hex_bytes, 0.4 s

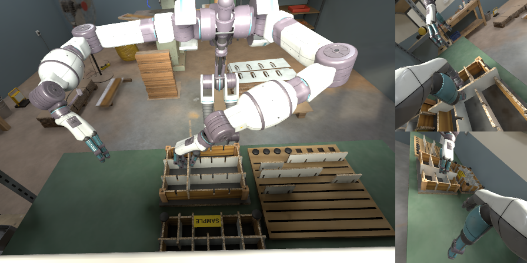R -456 585 512, 0 100 0, 75 0 -66, 119, tips 21 -14 152, 30 130 154, 6 130 155. L -78 660 472, -4 100 -4, 100 4 -1, 1, tips 21 -47 153, 30 -69 154, 6 -69 155. Base. Camera 772, -4 71 70, 100 6 0

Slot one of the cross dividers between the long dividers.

800800800800800800000800800800800800800800800800807800882800800800FFF800800800800800800800800800800800800
